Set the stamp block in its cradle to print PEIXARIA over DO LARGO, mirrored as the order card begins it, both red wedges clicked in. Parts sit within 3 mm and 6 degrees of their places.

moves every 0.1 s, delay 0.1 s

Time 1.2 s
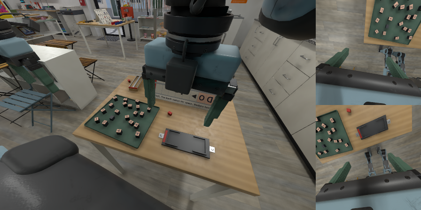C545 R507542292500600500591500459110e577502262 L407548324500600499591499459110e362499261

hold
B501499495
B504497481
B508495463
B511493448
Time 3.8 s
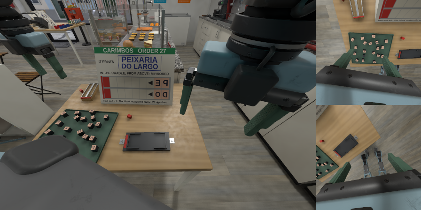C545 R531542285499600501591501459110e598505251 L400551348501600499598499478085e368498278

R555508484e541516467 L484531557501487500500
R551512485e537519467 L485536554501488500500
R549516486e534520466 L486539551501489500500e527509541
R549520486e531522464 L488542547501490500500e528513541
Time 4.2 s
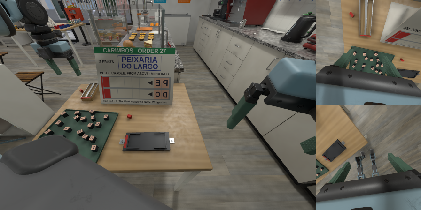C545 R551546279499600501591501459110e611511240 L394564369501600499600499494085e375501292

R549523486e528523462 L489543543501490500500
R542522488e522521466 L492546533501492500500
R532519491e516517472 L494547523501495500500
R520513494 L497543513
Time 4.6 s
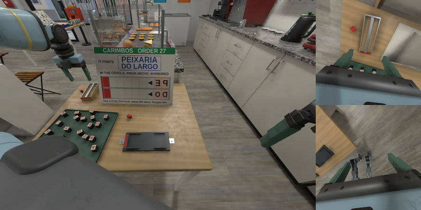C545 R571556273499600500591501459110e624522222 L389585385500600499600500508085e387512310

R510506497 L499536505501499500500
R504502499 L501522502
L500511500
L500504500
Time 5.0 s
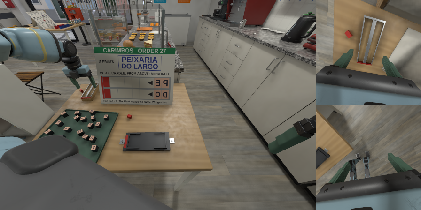C545 R574558273500600500591500459110e626524219 L388595387500600500600500509085e388517313

hold
hold
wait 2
L500502499
L499505498
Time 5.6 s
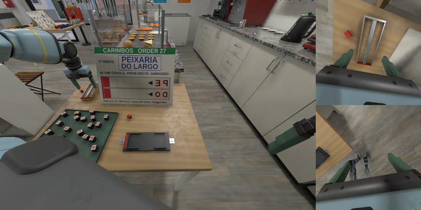C545 R574558273500600500591500459110e626524219 L388596386500600500600500509085e388517313

L498509497
L498512497500500501491
L498514498
L499514499500500500500
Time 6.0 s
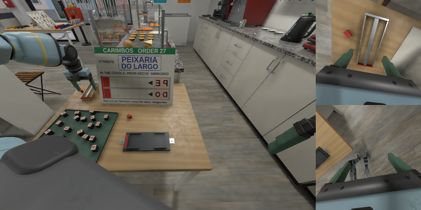C545 R574558273500600500591500459110e626524219 L388599385500600500600500509081e387518313

L500514500
L500513500
L500510500
L501506500
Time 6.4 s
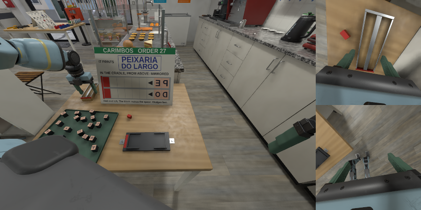C545 R574558273500600500591500459110e626524219 L387606385500600500600500509076e388521314

L501503500
hold
hold
L500500500500500500472
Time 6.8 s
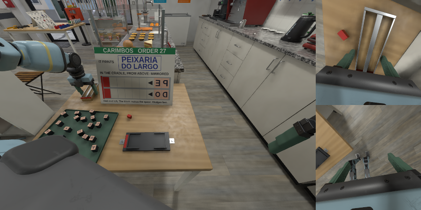C545 R574558273500600500591500459110e626524219 L388607385500600500600500509076e388522314

hold
hold
hold
hold
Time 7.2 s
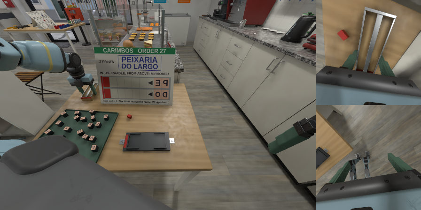C545 R574558273500600500591500459110e626524219 L388607385500600500600500509059e388522314

L500497500
L500493500
L499485500
L499479500
L500478499
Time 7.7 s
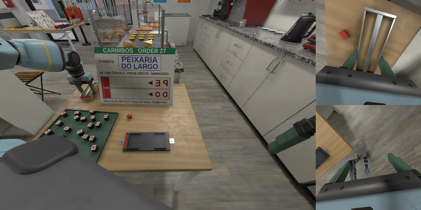C545 R574558273500600500591500459110e626524219 L387603385500600500600500509059e387519313

L500482497
L499490490
L498496481500501500500e486489485
L497498469500502500500e478487476
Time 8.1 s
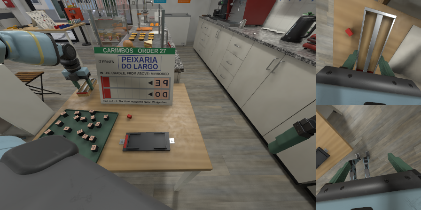C545 R574558273500600500591500459110e626524219 L387597382500600500600500509059e383515308

L498498460500503500500e472487468
L500499454500504500500e473486465
L502500452500506500500e478485465
L505500449499508500500e482483464
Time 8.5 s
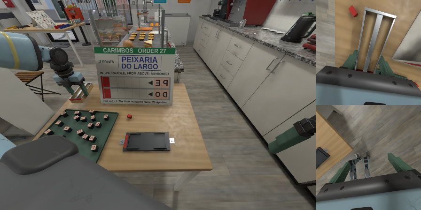C545 R574558273500600500591500459110e626524219 L387597365500600500600500503059e372509294

L508500448499509500500e487480465
L507499462500507500500
L503499483
hold
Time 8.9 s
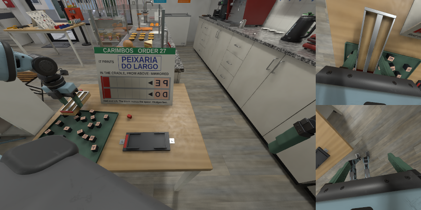C545 R574558273500600500591500459110e626524220 L390597348500600500600500493059e368503284

hold
hold
R500500499
L502499494500502500500
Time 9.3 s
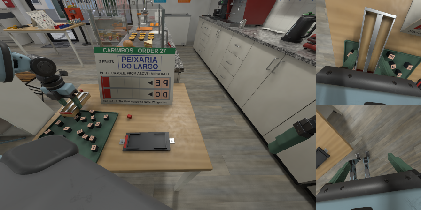C545 R574558273500600500591500459110e626524219 L390597347500600500600500493059e368503284

L509500475500508500500
L518500458500513501500
L525499452500515501500
L530499454500517500500
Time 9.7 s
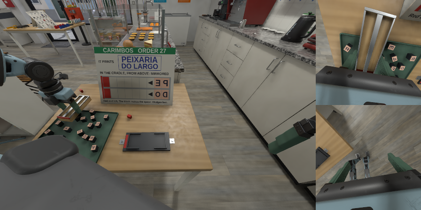C545 R574558272500600500591500459110e626524219 L394597338500600500598500482059e369499279

L534500458500518499500e507484488
L538500462499519500500
L543500467499521500500
L547500472500522500500
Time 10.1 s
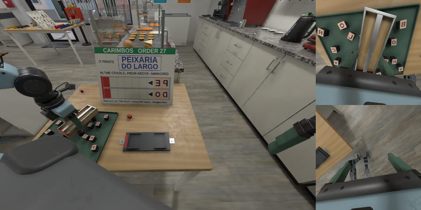C545 R574558272500600500591500459110e626524219 L408597320500600500590501457059e371492274

L546500479500521499500
L530500489499514499500
L512500497
hold
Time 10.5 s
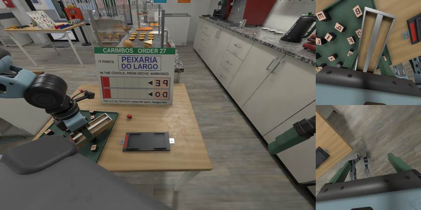C545 R574558272500600500591500459110e626524219 L426597310500600500574500433059e374493281

hold
hold
L502499502500501500500
L505500504500502500500
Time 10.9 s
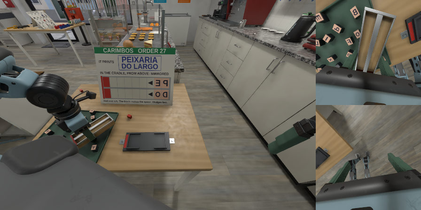C545 R574558272500600500591500459110e626524219 L426597311500600499574500433059e374493281

L513500507501506500500
L522500510501510500500
L534499510500516500500e522503532
L543499508500520500500e534498537
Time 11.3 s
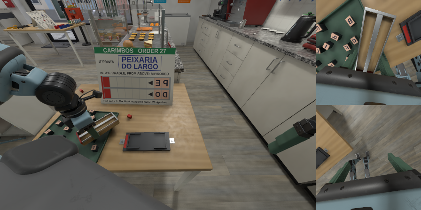C545 R574558272500600500591500459110e626524219 L433597314500600500566500425059e379495291

L550500502500523500500e543494537
L554500495500524500500e544498535
L554500489500525499500e539507533
L553500485500525499500e535515533
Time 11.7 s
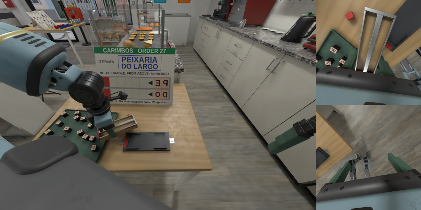C545 R574558272500600500591500459110e626524219 L451597314499600500542501409059e393493302

L548499484500522499500e533517529
L542499485500519499500e532516523
L531500488500514499500e523515517
L520501492500509499500e514514512
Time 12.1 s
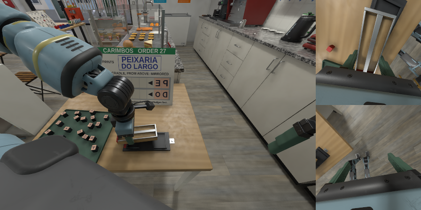C545 R574558272500600500591500459110e626524219 L474597307500600500507500400059e410501316

L509505496500505499500e506515509
L503509499e502513507
L501509500e500513506
L501506500e499512505
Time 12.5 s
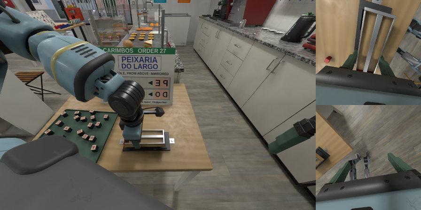C545 R574558272500600500591500459110e626524219 L477599306500600500501500400059e412505319

Le496511504
hold
hold
hold
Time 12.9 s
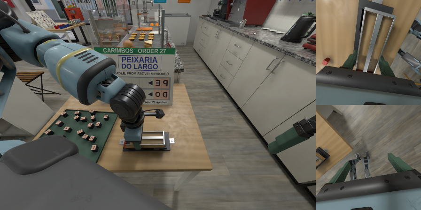C545 R574558272500600500591500459110e626524219 L478601306500600500501500400059e411510321

L500500500
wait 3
L500499502501500500500e501503500
L501500504503500501500e502504502
L501500506504499501500e504504502
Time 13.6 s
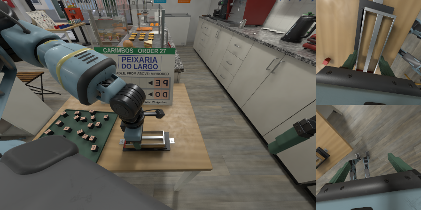C545 R574558272500600500591500459110e626524219 L478601306500600501501501400059e411510321

L501501505505499501500e505503502
L501502502505500502500e508503503
L501503499e505508504
L502502498e503508503
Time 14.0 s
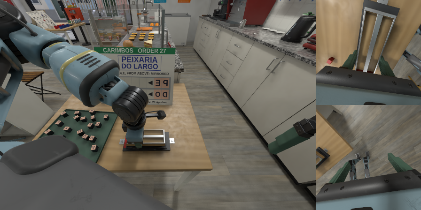C545 R574558272500600500591500459110e626524219 L478602308497600508501508400059e414512323

Le499508502
L502500499499501500500e497509503
L502501500497501500500e495510503
L501502500495501499500e494508501
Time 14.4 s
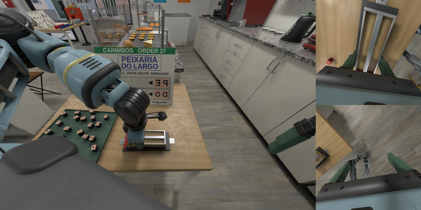C545 R574558272500600500591500459110e626524219 L479602308497600507501507400059e414515324

L500502500495500499500
L500503500496500498500
L500504500498500498500
L500504500499500498500
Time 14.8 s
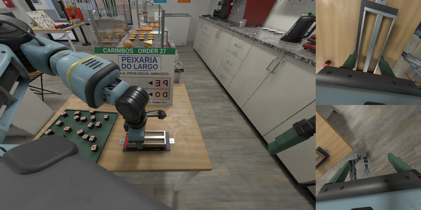C545 R574558273500600500591500459110e626524219 L479604308499600501501501400059e411519324

L500503500500500498500
hold
hold
L500500500
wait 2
L500500500500500500500
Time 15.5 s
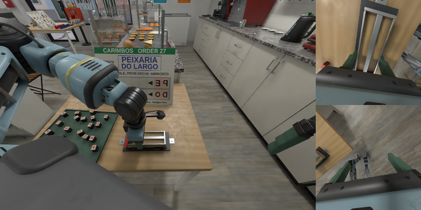C545 R574558272500600500591500459110e626524219 L479605308500600500501500400059e410519324

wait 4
L500500500500500500514
hold
hold
hold
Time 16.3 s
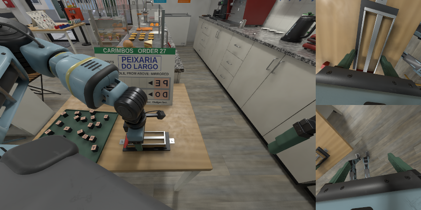C545 R574558273500600500591500459110e626524219 L479605308500600500501500400073e410519324

hold
L500499500
L500497500
L500488500
L500478500
L500469500
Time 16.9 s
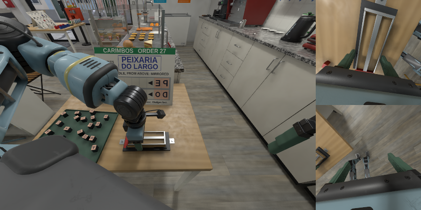C545 R574558272500600500591500459110e626524219 L479601308501600500501500400073e408516323

L500463500
L499471500
L500487500
hold
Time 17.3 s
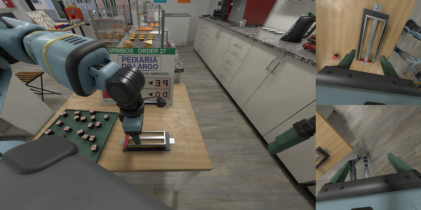C545 R574558273500600500591500459110e626524219 L479589308501600500501500400073e406511320

L500501500
Le499504501
B497497501
B491490502
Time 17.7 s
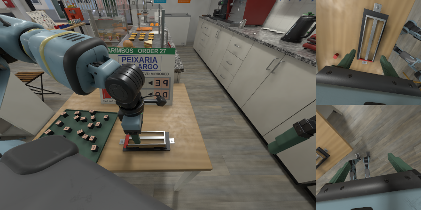C545 R574558272500600500591500459110e626524219 L478589308501600500501500400073e406512319

B484481504
R502500497500500500500 B479474505
B477472506
B478474505
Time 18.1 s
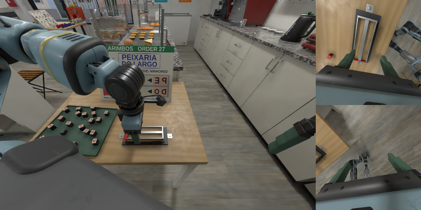C545 R574558273500600500591500459110e626524218 L479588308501600500501500400073e406512318

R499500501 B483480504
B490488503
hold
hold
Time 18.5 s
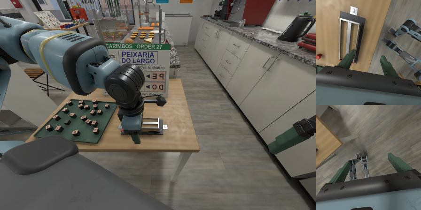C544 R574558273500600500591500459110e625524220 L478588308500600500501500400073e405512321

hold
hold
hold
hold
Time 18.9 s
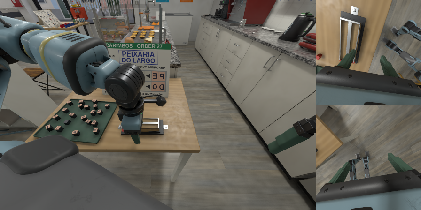C545 R574558272500600500591500459110e626524219 L479589308501600500501500400073e406511320

hold
L498500501500498500460
L496500503500494500460
L490500508500484500460
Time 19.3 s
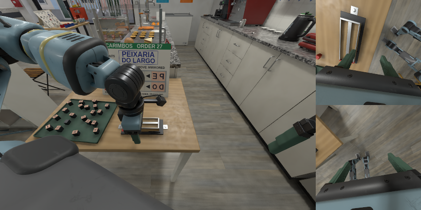C545 R574558272500600500591500459110e626524219 L478589308501600500502500400072e405511320

L483500513500474500472
L476500517500464500500
L472499520500457500500e468511488
L470499522500454500500e467513486
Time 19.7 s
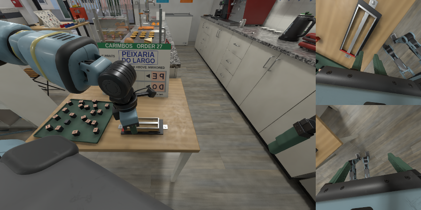C545 R574558272500600500591500459110e626524219 L470589314500600500545500411030e394514315

L469500522500454500500
L469500522500454500500
L470500522501454500500
L470500522500454500500
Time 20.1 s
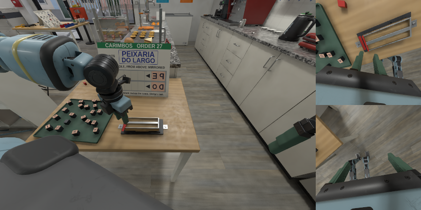C545 R574557272500600500591500459110e626524219 L458588322500600500588500452030e384517310

L470500522500454500500e479515486
L469500521500454500500e480517486
L469500522500454500500
L470500522500454500500
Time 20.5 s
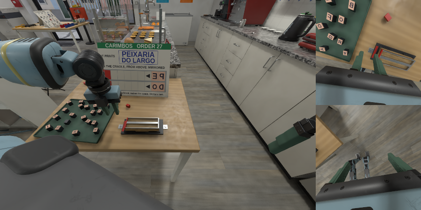C545 R574558272500600500591500459110e626524219 L444589332500600500596500526030e372525302

L470499522501454500500
L470499522501454500500
L470500522500454500500
L470500522500454500500
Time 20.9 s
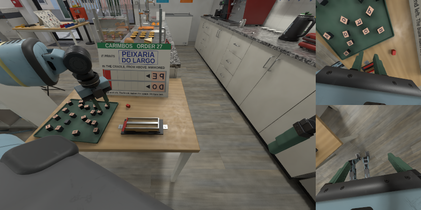C545 R574558272500600500591500459110e626524220 L431588342500600500558500581030e367529297

L470500522500454500500
L470500521500454500500
L471501520500457500500
L476505517500464500500e497508498
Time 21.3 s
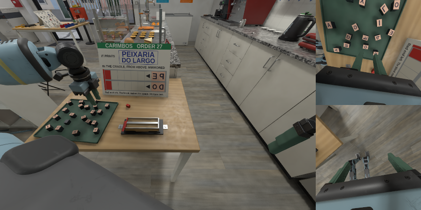C545 R574558272500600500591500459110e626524220 L418589351500600499494501600030e365532295

L482510514501472500500
L490516508501483501500
L496518504500493500500
L499514501500498500500
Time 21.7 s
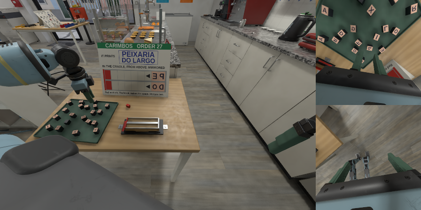C545 R574558272500600500591500459110e626524219 L411594356500600500460500591030e365534295

L500508500
hold
hold
L500500500
